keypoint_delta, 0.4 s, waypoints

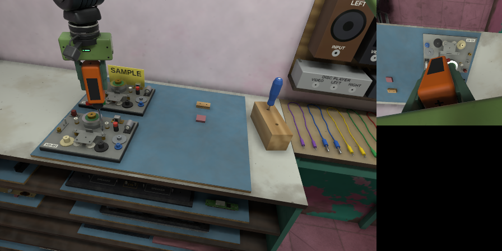R -222 349 575, 0 100 0, -98 0 -18, 41. Base. Camera 556, 5 62 78, 100 -8 0

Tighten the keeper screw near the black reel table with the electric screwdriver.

R500501500491501498510501501 B500500500
